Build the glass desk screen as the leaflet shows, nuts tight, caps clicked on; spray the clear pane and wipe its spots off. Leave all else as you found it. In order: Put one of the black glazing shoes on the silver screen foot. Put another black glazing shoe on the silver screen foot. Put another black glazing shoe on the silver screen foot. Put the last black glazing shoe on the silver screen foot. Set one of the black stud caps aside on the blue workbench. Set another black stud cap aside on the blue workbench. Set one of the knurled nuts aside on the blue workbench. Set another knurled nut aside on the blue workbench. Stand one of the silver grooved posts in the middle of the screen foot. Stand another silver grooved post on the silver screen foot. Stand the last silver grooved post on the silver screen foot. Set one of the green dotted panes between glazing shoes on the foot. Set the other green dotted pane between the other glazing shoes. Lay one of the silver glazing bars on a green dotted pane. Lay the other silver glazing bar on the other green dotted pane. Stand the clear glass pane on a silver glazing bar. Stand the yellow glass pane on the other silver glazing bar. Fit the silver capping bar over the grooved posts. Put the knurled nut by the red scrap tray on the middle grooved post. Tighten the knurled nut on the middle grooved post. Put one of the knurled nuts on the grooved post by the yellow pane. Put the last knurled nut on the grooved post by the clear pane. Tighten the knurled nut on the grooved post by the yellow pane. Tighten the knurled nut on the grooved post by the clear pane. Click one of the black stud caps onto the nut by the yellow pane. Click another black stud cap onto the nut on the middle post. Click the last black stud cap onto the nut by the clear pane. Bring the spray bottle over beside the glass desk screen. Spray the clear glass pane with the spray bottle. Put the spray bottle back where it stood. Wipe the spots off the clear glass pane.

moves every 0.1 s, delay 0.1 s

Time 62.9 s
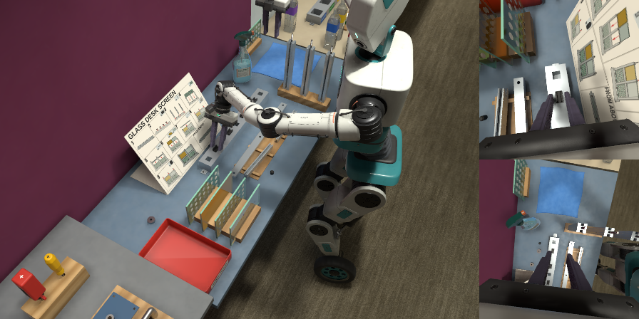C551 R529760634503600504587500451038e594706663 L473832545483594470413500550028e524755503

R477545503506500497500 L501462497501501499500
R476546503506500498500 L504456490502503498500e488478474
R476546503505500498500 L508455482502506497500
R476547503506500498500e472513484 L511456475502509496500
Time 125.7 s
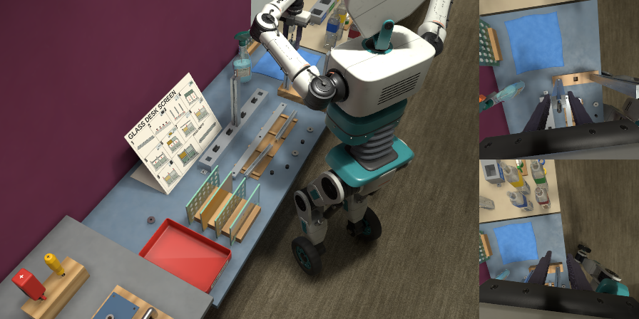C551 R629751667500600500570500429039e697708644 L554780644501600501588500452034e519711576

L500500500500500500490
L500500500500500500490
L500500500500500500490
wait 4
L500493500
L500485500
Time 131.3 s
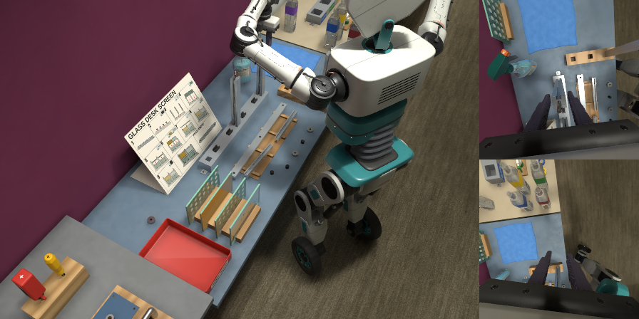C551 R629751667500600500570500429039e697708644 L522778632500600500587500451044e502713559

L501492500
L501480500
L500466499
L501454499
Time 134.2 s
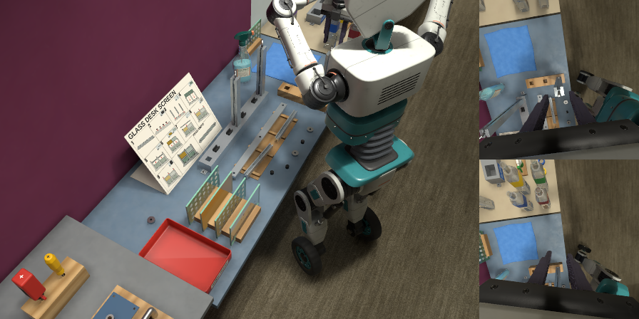C551 R629751667500600500570500429039e697708644 L593761622500600500587500450052e533695577

L500531499500499500500e497509504
L500533499e497512505
L500530500500499500500e497513505
L500523500e498509504
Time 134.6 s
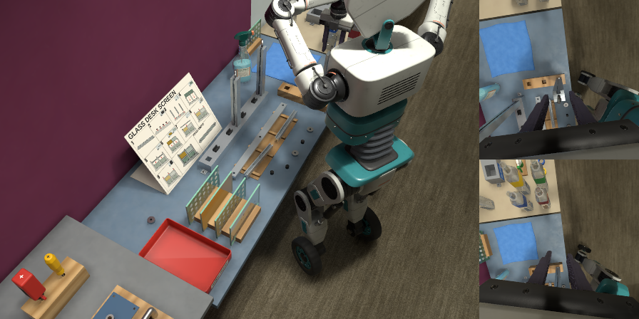C551 R629751667500600500570500429039e697708644 L593772621500600500587500452052e532699578

L500515500
L500507500
hold
hold
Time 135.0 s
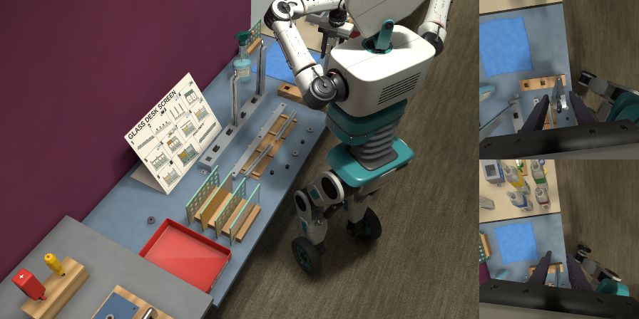C551 R629751667500600500570500429039e697708644 L593780621500600500588500452052e532702580

L500499500500500500460
L500499500500500500460
L500500500500500500460
hold
L500500500500500500470
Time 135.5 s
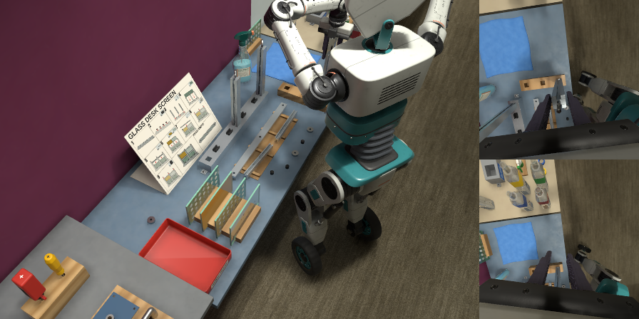C551 R629751667500600500570500429039e697708644 L593780622500600500588500452030e532702580

hold
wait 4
L500494500
L500487500
L500475500
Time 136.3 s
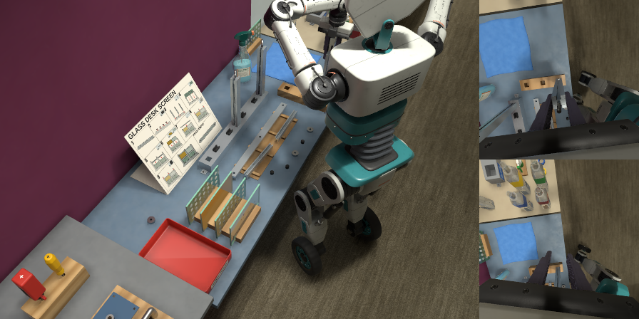C551 R629751667500600500570500429039e697708644 L593778621500600500588500452030e532701580

L500468500
L500471500
L500480500
L500490500e501494497
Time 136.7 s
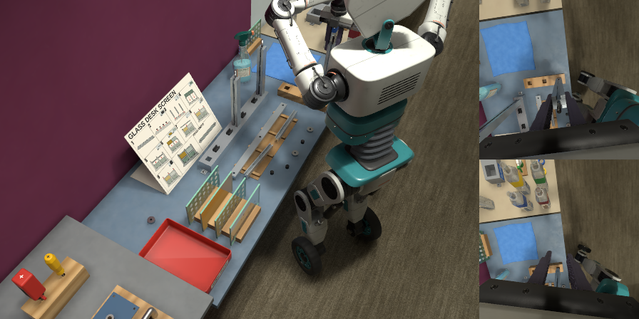C551 R629751667500600500570500429039e697708644 L593766621500600500588500452030e532697578

Le501496498
hold
hold
B500500501
B500500507
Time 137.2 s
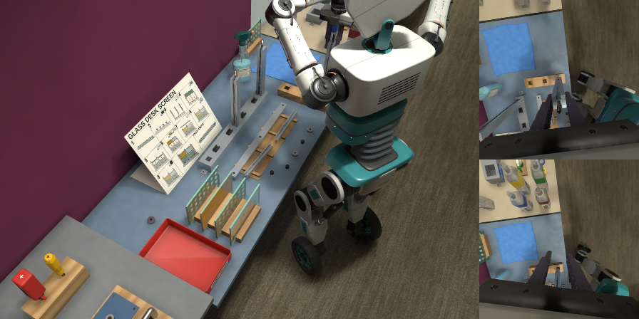C551 R629751667500600500570500429039e697708644 L593766622500600500588500452030e533696577

B500500520
R499500500 B500500535
B500500548
B500500558
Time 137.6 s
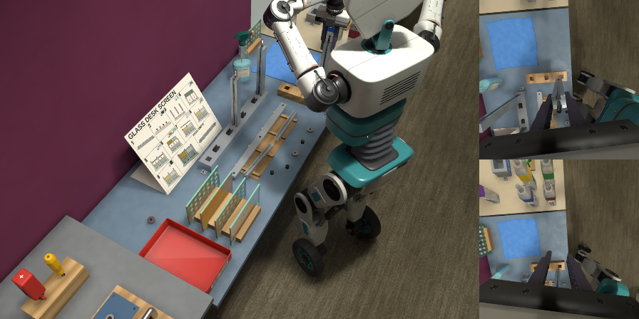C551 R616751667500600500577500436039e686708651 L585766618500600500592500461030e529696568

R499500499 B500500566
L499499499 B500500571
B500500572
B500500571
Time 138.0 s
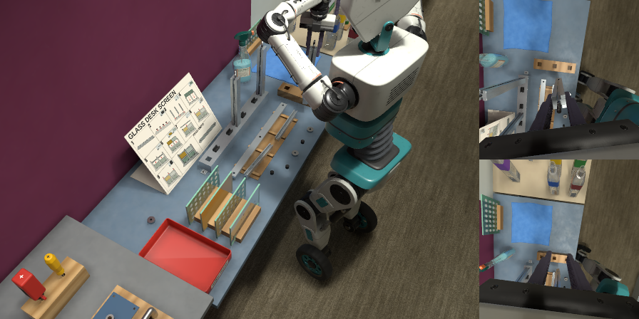C551 R589751663500600499589500454039e660708662 L568766609500600500598500481030e524696548

L501498500 B500500567
B500500561
B500500551
B500500538
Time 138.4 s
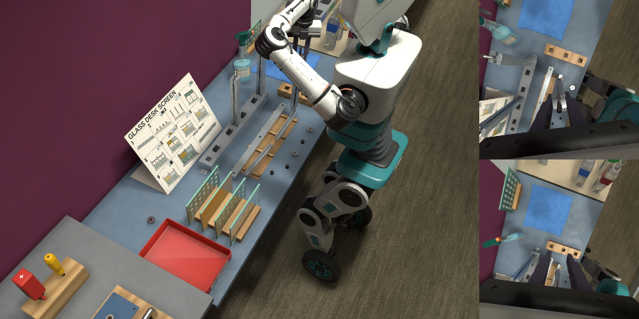C551 R567751655500600500595500469039e640708666 L556766599500600500600500498030e523696533

R501500501 B500500525
L501499501
R502500501 B508500502
B522500499
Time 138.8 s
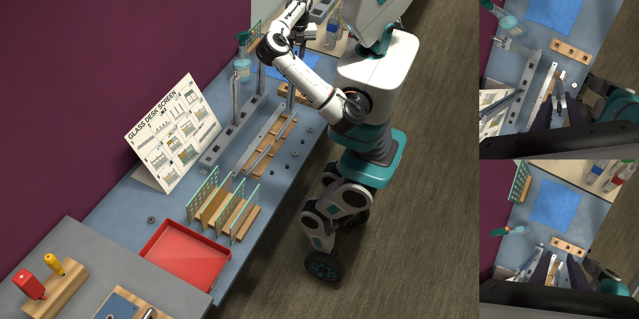C551 R560751652500600500597500475039e629708667 L553766594500600500600500504030e524696525

B532500500
B530500500
L500499500 B516500500
L504497499500500500500
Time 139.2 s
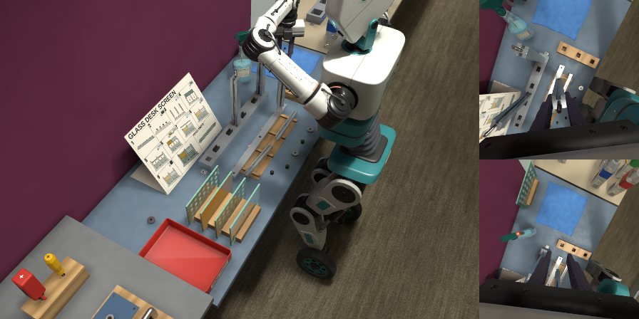C551 R549752659501600499597499475039e620708672 L541766601500600500600500504030e514696531

hold
hold
hold
L499499500
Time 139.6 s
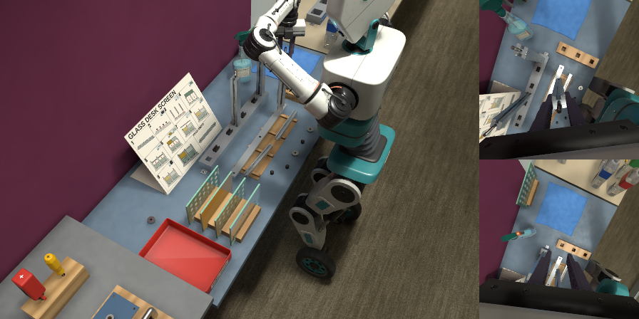C551 R550751658500600500597500475039e620708673 L543766601500600500600500504030e514696531

hold
hold
hold
L496498496500501500500
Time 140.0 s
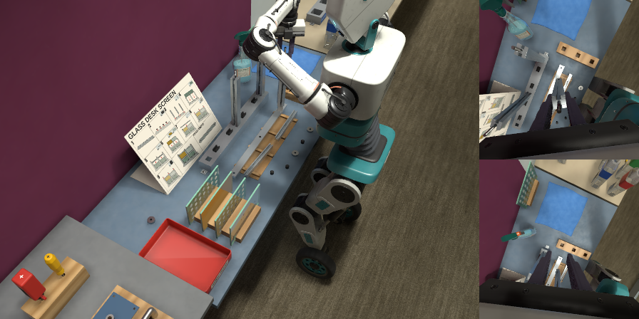C551 R550751658500600500597500475039e620708673 L543766600500600500600500504030e514696531

L490497491500502500500
L481495483500504500500
L473494475500506500500
L466492469500507500500e483502464
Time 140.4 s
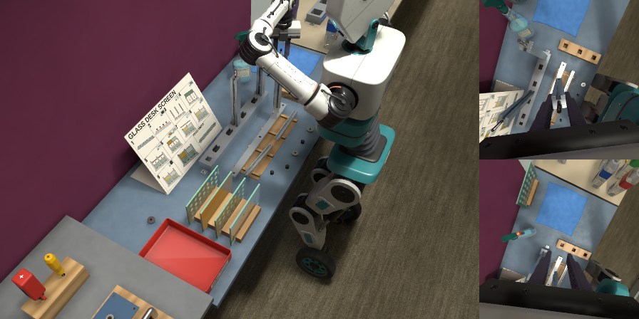C551 R550751658500600500597500475039e620708673 L537765595500600500600500499030e510697527

L463492467499507500500e485502461
L462492466499507500500e487504461
L462492466499508500500e489505461
L462491465500508500500e491506461
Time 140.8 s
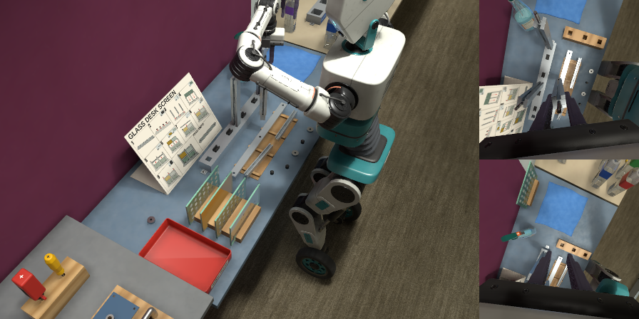C551 R550751658500600499597500475039e620708673 L518761579500600500599499487030e502699506

L462491465500508500500e493507462
L462492466500508501500e495508465
L462492466499508501500e497508467
L462492466500508500500e499507469
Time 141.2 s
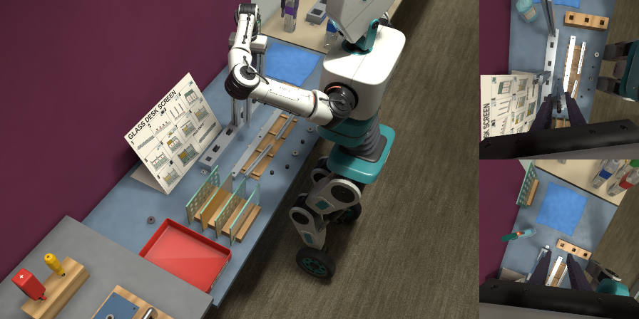C551 R550751658500600500597500475039e620708673 L501758564500600500597500475030e500703490

L462491466500507500500e501507471
L462491466500507500500e502507474
L462491466500508501500e502506477
L462492466500508501500e503506478
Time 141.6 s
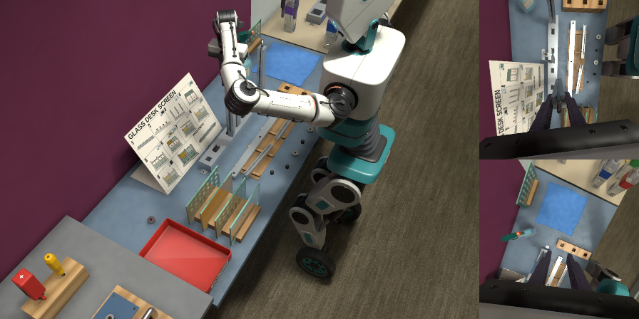C551 R550751658500600500597500475039e620708673 L484755549500600500593500463030e500706478

L462493466500508500500e503505482
L463497467500508500500e502506486
L466504470500507501500e502508486
L477519479500505501500e500512488
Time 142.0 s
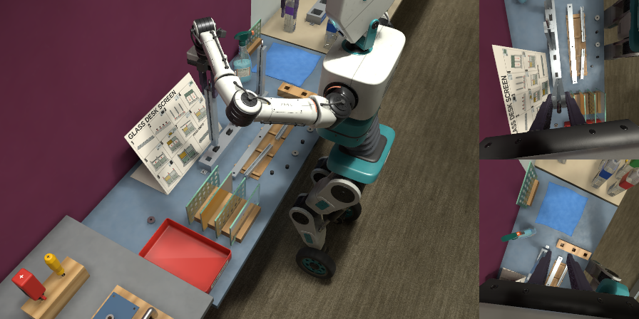C551 R550751658500600500597500475039e620708673 L468755534501600500588500453030e501709470

L489530490e499514490
L497527497e499511494
L500516500e499506498
L501506501
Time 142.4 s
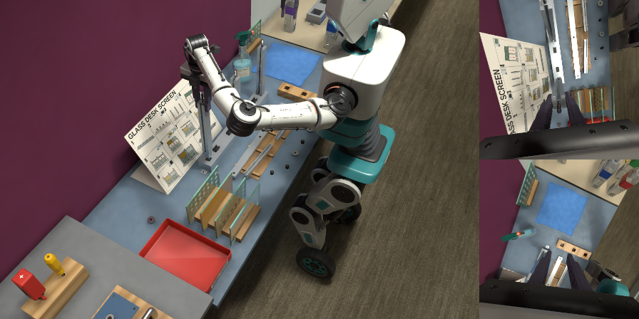C551 R550751658500600500597500475039e620708673 L465765532500600500587500451030e501714467

hold
hold
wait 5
L500501501
L500505500500501500500
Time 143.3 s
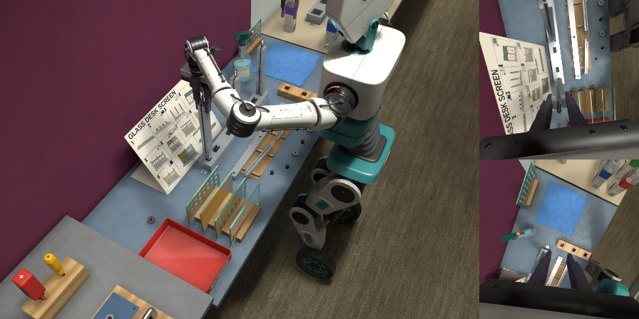C551 R550751658500600500597500475039e620708673 L465766532500600500587500451030e501714467

L501507500
L501508500
L500511500
L500515500
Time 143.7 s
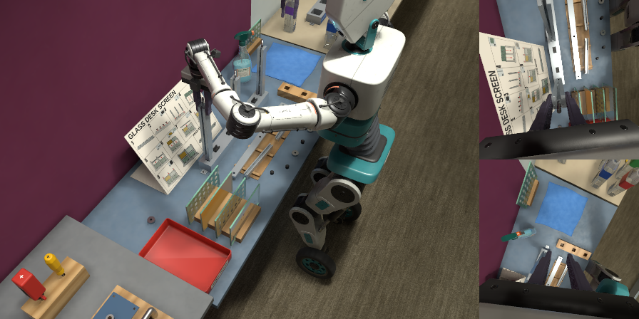C551 R550751658500600500597500475039e620708673 L465770532500600500587500451030e500716467

L500516500
L500515500
L501511500
L501506500
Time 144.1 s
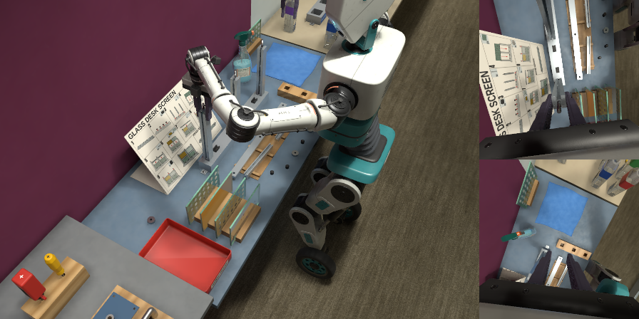C551 R550751658500600500597500475039e620708673 L465777532500600500587500451030e500719466

L500502500
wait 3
L500499500
hold
hold
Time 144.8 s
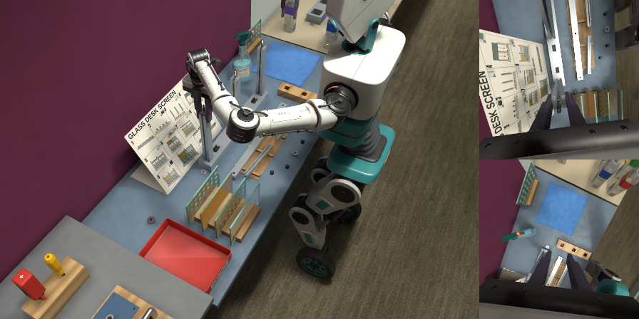C551 R550751658500600500597500475039e620708673 L465778532500600500587500451030e500719466

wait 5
L500500500500500500514
hold
hold
hold
L500499500
